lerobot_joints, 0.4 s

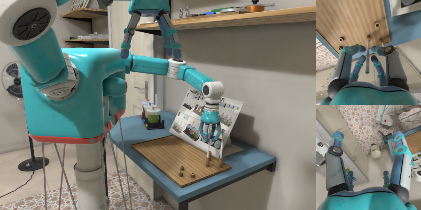R joints 111 92 -65 112 129 -115 -3, 302 -348 527, 0 0 -100, 54 84 0, 126, tips 0 -73 123, 72 0 123, 0 72 123, -72 0 123. L joints 78 34 -80 80 -94 79 122, 500 119 144, -2 -1 -100, 49 87 -1, 23, tips 0 18 123, 18 0 123, 0 -18 123, -18 0 123. Torso joints 575. Base. Camera 374 -874 549, -10 96 -25, 99 10 0
{"right_j1.pos": 111.0, "right_j2.pos": 92.1, "right_j3.pos": -64.9, "right_j4.pos": 112.1, "right_j5.pos": 129.0, "right_j6.pos": -114.9, "right_j7.pos": -2.9, "right_grip.pos": 100, "right_thumb_x.pos": 0.0, "right_thumb_y.pos": -72.6, "right_thumb_z.pos": 123.2, "right_index_x.pos": 72.4, "right_index_y.pos": 0.0, "right_index_z.pos": 123.3, "right_middle_x.pos": 0.0, "right_middle_y.pos": 72.4, "right_middle_z.pos": 123.3, "right_ring_x.pos": -72.4, "right_ring_y.pos": 0.0, "right_ring_z.pos": 123.3, "left_j1.pos": 77.6, "left_j2.pos": 33.6, "left_j3.pos": -80.0, "left_j4.pos": 79.8, "left_j5.pos": -93.9, "left_j6.pos": 79.0, "left_j7.pos": 121.7, "left_grip.pos": 18, "left_thumb_x.pos": 0.0, "left_thumb_y.pos": 18.1, "left_thumb_z.pos": 122.8, "left_index_x.pos": 17.7, "left_index_y.pos": 0.0, "left_index_z.pos": 122.8, "left_middle_x.pos": 0.0, "left_middle_y.pos": -17.9, "left_middle_z.pos": 123.0, "left_ring_x.pos": -17.9, "left_ring_y.pos": 0.0, "left_ring_z.pos": 122.7, "t1.pos": 574.6, "forward.pos": 0.0, "left.pos": 0.0, "turn_left.pos": 0.0}

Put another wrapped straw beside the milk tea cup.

{"right_j1.pos": 111.0, "right_j2.pos": 92.1, "right_j3.pos": -64.9, "right_j4.pos": 112.2, "right_j5.pos": 129.0, "right_j6.pos": -114.9, "right_j7.pos": -2.9, "right_grip.pos": 100, "right_thumb_x.pos": 0.0, "right_thumb_y.pos": -72.5, "right_thumb_z.pos": 123.2, "right_index_x.pos": 72.3, "right_index_y.pos": 0.0, "right_index_z.pos": 123.3, "right_middle_x.pos": 0.0, "right_middle_y.pos": 72.3, "right_middle_z.pos": 123.3, "right_ring_x.pos": -72.3, "right_ring_y.pos": 0.0, "right_ring_z.pos": 123.3, "left_j1.pos": 77.5, "left_j2.pos": 33.7, "left_j3.pos": -80.0, "left_j4.pos": 79.7, "left_j5.pos": -94.0, "left_j6.pos": 79.0, "left_j7.pos": 121.6, "left_grip.pos": 11, "left_thumb_x.pos": 0.0, "left_thumb_y.pos": 14.1, "left_thumb_z.pos": 122.8, "left_index_x.pos": 13.7, "left_index_y.pos": 0.0, "left_index_z.pos": 122.8, "left_middle_x.pos": 0.0, "left_middle_y.pos": -12.9, "left_middle_z.pos": 123.0, "left_ring_x.pos": -13.9, "left_ring_y.pos": 0.0, "left_ring_z.pos": 122.7, "t1.pos": 574.5, "forward.pos": 0.0, "left.pos": 0.1, "turn_left.pos": 0.0}
